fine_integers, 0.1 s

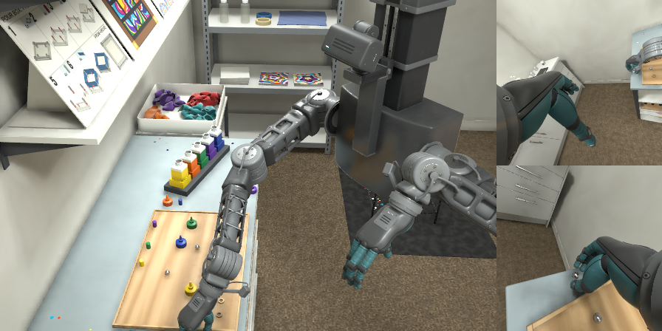R 704 45 22, 0 -1 -100, 99 11 0, 28, tips 15 25 125, 24 68 125, 7 68 126, -10 40 66. L 451 339 378, 1 0 -100, -100 0 -1, 96, tips 15 12 123, 21 -106 124, 4 -106 125, -13 -107 122. Base. Camera 1088 811 1103, -49 -69 -54, -81 58 0
70428,4540,2161,20949,23320,-78,2784,1459,2532,12493,2415,6810,12538,660,6820,12560,-984,4030,6595,45146,33891,37801,-22197,22169,-81,9600,1503,1198,12309,2111,-10566,12424,399,-10619,12530,-1256,-10690,12154,0,0,0

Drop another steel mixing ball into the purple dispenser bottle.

70432,4538,1969,20950,23317,-76,2788,1474,2528,12491,2413,6814,12536,658,6825,12557,-991,4080,6561,45150,33906,37803,-22198,22167,-80,9600,1501,1195,12310,2112,-10563,12425,399,-10617,12530,-1257,-10689,12155,11,-16,-1
